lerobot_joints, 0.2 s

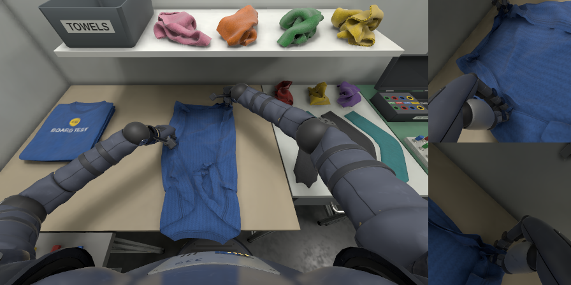R joints 67 9 -79 44 36 -38 45, 770 -64 31, 20 3 -98, 97 15 20, 0, tips 16 39 125, 22 53 126, 9 52 128, -13 47 121, -28 49 109. L joints 31 45 -48 110 34 -64 31, 521 180 20, 0 0 -100, -94 34 0, 0, tips 16 -39 126, 21 -54 126, 6 -53 126, -12 -47 121, -28 -49 109. Torso joints 696. Base. Head 0 54. Camera 122 0 598, 58 0 -81, 0 -100 0
{"right_j1.pos": 66.9, "right_j2.pos": 8.9, "right_j3.pos": -79.1, "right_j4.pos": 43.7, "right_j5.pos": 36.3, "right_j6.pos": -37.6, "right_j7.pos": 44.8, "right_grip.pos": 0, "right_thumb_x.pos": 16.3, "right_thumb_y.pos": 39.4, "right_thumb_z.pos": 125.2, "right_index_x.pos": 22.3, "right_index_y.pos": 52.8, "right_index_z.pos": 126.4, "right_middle_x.pos": 8.8, "right_middle_y.pos": 51.7, "right_middle_z.pos": 127.6, "right_ring_x.pos": -12.6, "right_ring_y.pos": 47.1, "right_ring_z.pos": 121.5, "right_little_x.pos": -28.1, "right_little_y.pos": 48.7, "right_little_z.pos": 109.5, "left_j1.pos": 30.9, "left_j2.pos": 44.8, "left_j3.pos": -47.9, "left_j4.pos": 109.8, "left_j5.pos": 33.8, "left_j6.pos": -63.7, "left_j7.pos": 31.0, "left_grip.pos": 0, "left_thumb_x.pos": 15.5, "left_thumb_y.pos": -39.0, "left_thumb_z.pos": 125.8, "left_index_x.pos": 21.5, "left_index_y.pos": -53.7, "left_index_z.pos": 126.4, "left_middle_x.pos": 6.1, "left_middle_y.pos": -52.8, "left_middle_z.pos": 126.4, "left_ring_x.pos": -12.1, "left_ring_y.pos": -47.0, "left_ring_z.pos": 121.5, "left_little_x.pos": -28.0, "left_little_y.pos": -49.0, "left_little_z.pos": 109.2, "t1.pos": 696.4, "forward.pos": 0.0, "left.pos": 0.0, "turn_left.pos": 0.0, "pan.pos": -0.1, "tilt.pos": 54.4}

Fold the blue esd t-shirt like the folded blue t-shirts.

{"right_j1.pos": 66.9, "right_j2.pos": 8.9, "right_j3.pos": -79.1, "right_j4.pos": 43.6, "right_j5.pos": 36.3, "right_j6.pos": -37.5, "right_j7.pos": 44.7, "right_grip.pos": 0, "right_thumb_x.pos": 19.6, "right_thumb_y.pos": 76.8, "right_thumb_z.pos": 105.6, "right_index_x.pos": 19.0, "right_index_y.pos": 31.6, "right_index_z.pos": 116.4, "right_middle_x.pos": 4.6, "right_middle_y.pos": 37.4, "right_middle_z.pos": 119.9, "right_ring_x.pos": -12.6, "right_ring_y.pos": 47.5, "right_ring_z.pos": 121.7, "right_little_x.pos": -28.0, "right_little_y.pos": 48.7, "right_little_z.pos": 109.5, "left_j1.pos": 31.4, "left_j2.pos": 44.8, "left_j3.pos": -47.8, "left_j4.pos": 110.5, "left_j5.pos": 34.2, "left_j6.pos": -64.6, "left_j7.pos": 31.2, "left_grip.pos": 0, "left_thumb_x.pos": 20.0, "left_thumb_y.pos": -79.3, "left_thumb_z.pos": 105.2, "left_index_x.pos": 19.0, "left_index_y.pos": -31.6, "left_index_z.pos": 116.2, "left_middle_x.pos": 5.2, "left_middle_y.pos": -40.6, "left_middle_z.pos": 119.7, "left_ring_x.pos": -12.1, "left_ring_y.pos": -46.9, "left_ring_z.pos": 121.4, "left_little_x.pos": -27.9, "left_little_y.pos": -48.9, "left_little_z.pos": 109.1, "t1.pos": 696.3, "forward.pos": 0.2, "left.pos": 0.0, "turn_left.pos": 0.0, "pan.pos": -0.1, "tilt.pos": 54.4}
